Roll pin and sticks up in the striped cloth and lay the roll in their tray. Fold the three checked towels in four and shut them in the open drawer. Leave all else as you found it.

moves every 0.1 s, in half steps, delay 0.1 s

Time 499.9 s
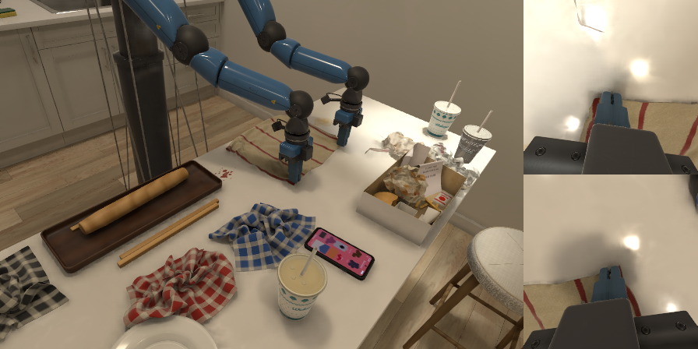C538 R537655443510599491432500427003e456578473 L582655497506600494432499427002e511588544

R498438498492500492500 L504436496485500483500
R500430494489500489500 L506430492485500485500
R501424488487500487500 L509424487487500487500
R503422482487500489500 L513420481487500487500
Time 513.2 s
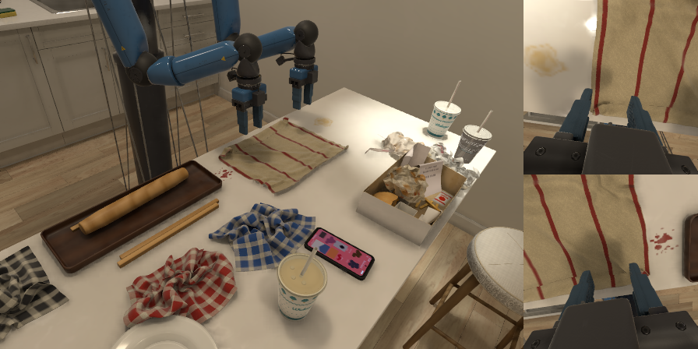C538 R501634470510599491432500427050e421601489 L545634515510599490432499427050e478604565

R498504500500494500500 L496502500502506502500
R492506500500486502500 L494506500502512502500
R488510501502480504500 L490510503504520502500
R484512501502474504500 L486512505504526502500
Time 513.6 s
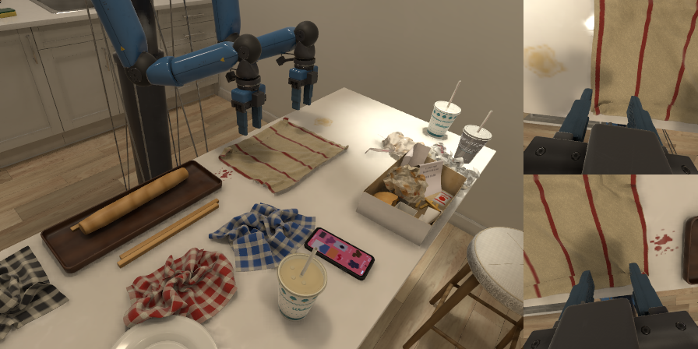C538 R501635470510599491437500422050e420602489 L544635515509599490427500431050e478605565

R482514501502472504500 L484514505504530502500
R482514501502472506500 L484514505504530502500
R484514501500470506500 L486514503506528502500
R484514501500470506500 L486514503506528502500
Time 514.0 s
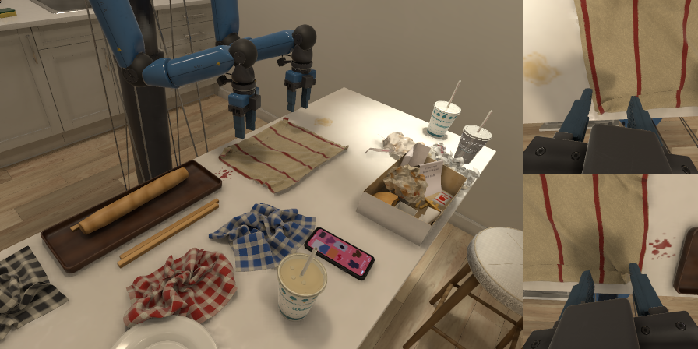C538 R497638470508600495456499410050e417602489 L540638516505600492414501449050e477605566

R484516501502472506500 L486514505504530502500
R482516501502472504500 L486514505504530502500
R482514501502470504500 L486514505504528502500
R482512501502470506500 L486514505504528502500
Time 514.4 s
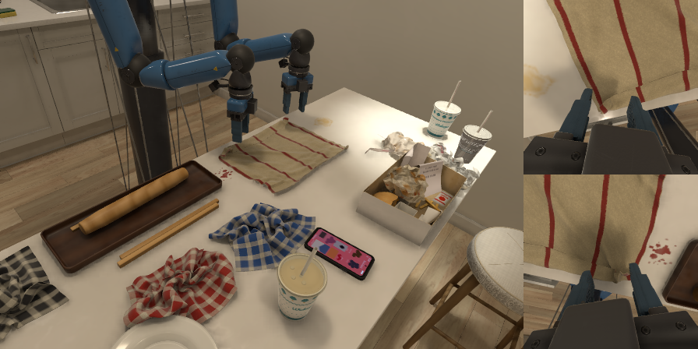C538 R493641470505600498477499403050e415603489 L538641517503600495405501470050e475605567

R482514501502472506500 L486514505506528502500
R484514501500474504500 L486514505506528502500
R488510501500478504500 L488510503504524502500
R490506501502484502500 L492506502502516502500
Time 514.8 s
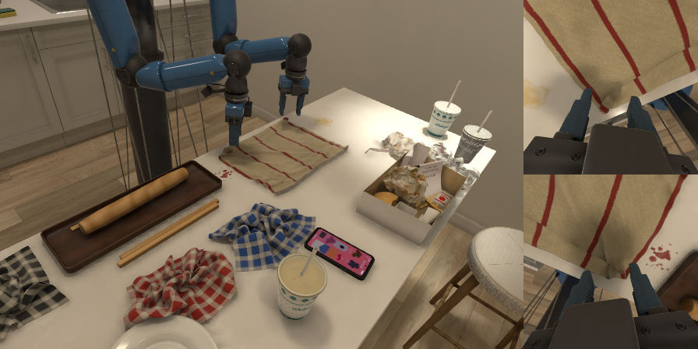C538 R490644470501600499498499400050e413603489 L535644518501600499400500491050e474605568

R494504500500492502500 L496504502
L498502500500502500500
R502498500500500500500 L500500500
hold
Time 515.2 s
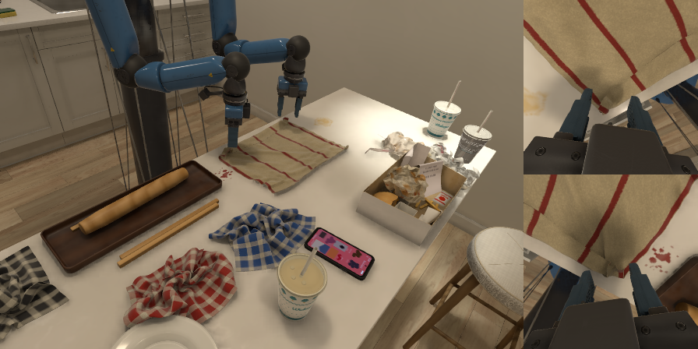C538 R489645470500600500503500400050e413604489 L534645518500600499400500496050e474605568

R500500500
hold
R498500502 L498498500
R498498502
hold
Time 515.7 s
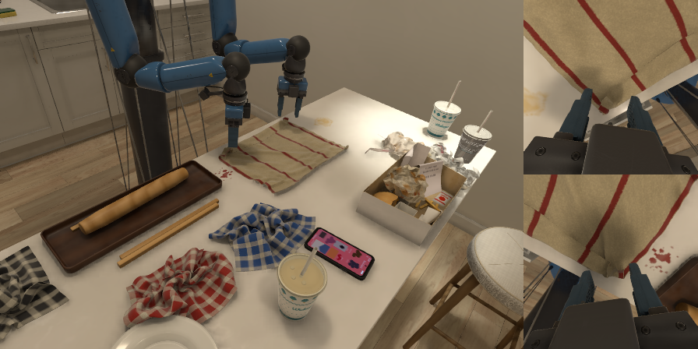C538 R489645470500600500503500400050e413604489 L534645518500600499400500496050e474605568

hold
L500498500
hold
R494498492500496500496 L502498502
R485496477500490500500 L506498506
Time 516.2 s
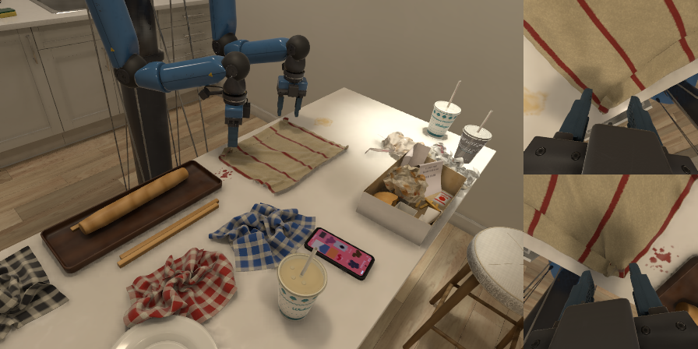C538 R488645470500600500505500400050e412604489 L534645518500600499400500496050e474605568

R474494457500484500500 L513496511
R463492440500478500506 L519496515
R458492428500476500500 L521496517
R458492424498474500500 L521494517
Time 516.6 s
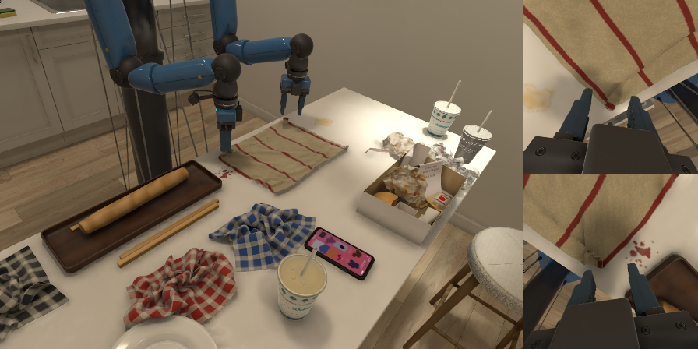C538 R481643457501600501520501402046e409604487 L538644522500600499400500496050e475605567

R460492424498474500500 L523494517
R462492426498474500500 L523494517
R462492426498474502500 L523494517
R464494424500474502500 L523496517
